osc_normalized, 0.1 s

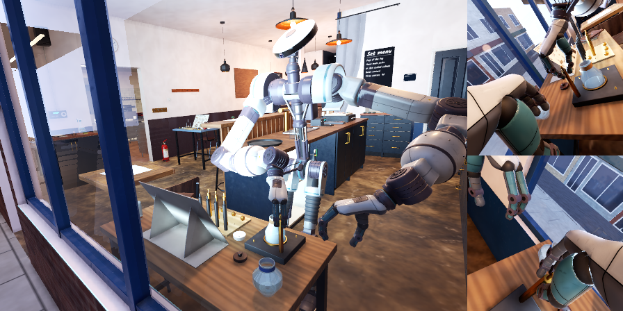R 566 215 879, 5 2 -100, 89 46 5, 8, tips 21 41 153, 35 72 154, 9 68 154. L 569 432 892, 13 -23 -96, -47 84 -26, 68, tips 21 -14 153, 34 -102 155, 9 -102 154. Base. Camera 1310 658 1338, -73 -65 -22, -65 76 -6

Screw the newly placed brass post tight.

[0.000, 0.000, 0.000, 0.000, 0.000, 0.000, 0.82, 0.000, -0.008, 0.006, 0.002, 0.013, 0.001, 0.000, 0.006, 0.005, 0.000, 0.000, 0.000, 0.000, 0.000, 0.000, -0.14, 0.000, 0.000, 0.000, 0.000, 0.000, 0.000, 0.000, 0.000, 0.000, 0.000, 0.000, 0.000]
